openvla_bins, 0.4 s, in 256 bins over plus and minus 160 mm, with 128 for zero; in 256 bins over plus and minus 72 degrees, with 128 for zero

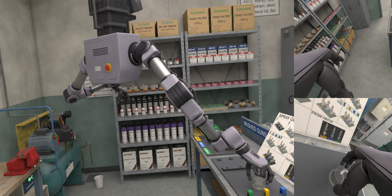R 499 362 1067, 8 99 13, 87 0 -50, 54, tips 15 13 124, 24 82 125, 5 82 125, -11 40 66, -27 37 59. L -190 28 1923, 8 99 13, -64 15 -76, 96, tips 15 12 123, 26 -105 124, 5 -106 125, -16 -106 122, -40 -102 103. Base. Camera 583, -8 -99 -13

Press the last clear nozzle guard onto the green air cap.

129 138 129 128 128 128 148 128 128 128 128 128 128 128 128 128 128 128 127 128 128 128 128 128 128 128 128 128 255 128 128 128 128 128 128 128 128 128 128 128 128 128 128 128 128 128 128
